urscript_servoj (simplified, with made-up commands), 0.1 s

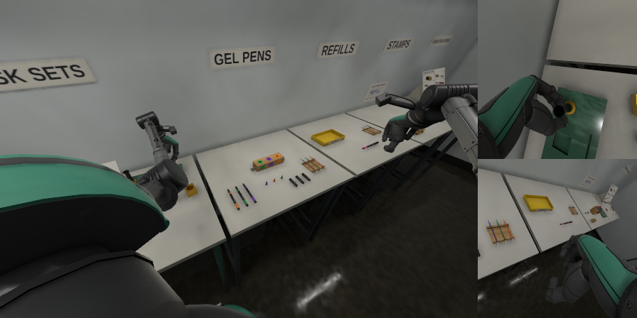R joints 81 -5 -21 26 14 -68 9, 728 -93 267, 0 -1 -100, 100 9 0, 26, tips 16 19 107, 16 76 108, 6 43 75, -10 40 66, -22 39 60. L joints 47 28 60 57 -15 -91 -49, 381 669 96, -35 -8 -93, -90 -26 36, 17, tips 16 -26 124, 24 -55 125, 6 -59 125, -10 -43 56, -22 -42 51. Torso joints 361. Base. Head 35 38. Camera 83 49 580, 63 46 -63, 57 -82 -2
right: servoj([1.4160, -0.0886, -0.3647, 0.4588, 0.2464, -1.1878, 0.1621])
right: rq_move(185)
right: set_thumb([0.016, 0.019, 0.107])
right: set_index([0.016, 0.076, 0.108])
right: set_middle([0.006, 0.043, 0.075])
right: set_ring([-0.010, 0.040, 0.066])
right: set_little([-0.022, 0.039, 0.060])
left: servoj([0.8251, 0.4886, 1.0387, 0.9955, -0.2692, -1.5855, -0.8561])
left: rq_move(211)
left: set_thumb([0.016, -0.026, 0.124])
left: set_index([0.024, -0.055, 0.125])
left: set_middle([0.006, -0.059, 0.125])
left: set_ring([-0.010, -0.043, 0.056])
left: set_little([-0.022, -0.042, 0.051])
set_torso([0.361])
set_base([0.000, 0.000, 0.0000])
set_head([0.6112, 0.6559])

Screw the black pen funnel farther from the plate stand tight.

right: servoj([1.4237, -0.0927, -0.3654, 0.4465, 0.2456, -1.1840, 0.1626])
right: rq_move(184)
right: set_thumb([0.016, 0.018, 0.107])
right: set_middle([0.006, 0.043, 0.074])
right: set_little([-0.021, 0.039, 0.060])
left: servoj([0.8527, 0.5724, 0.9926, 0.8525, -0.1611, -1.6489, -1.2620])
left: rq_move(250)
left: set_thumb([0.013, -0.037, 0.121])
left: set_index([0.023, -0.054, 0.124])
left: set_middle([0.006, -0.055, 0.124])
left: set_little([-0.021, -0.042, 0.051])
set_base([0.000, 0.000, 0.0001])
set_head([0.6112, 0.6549])
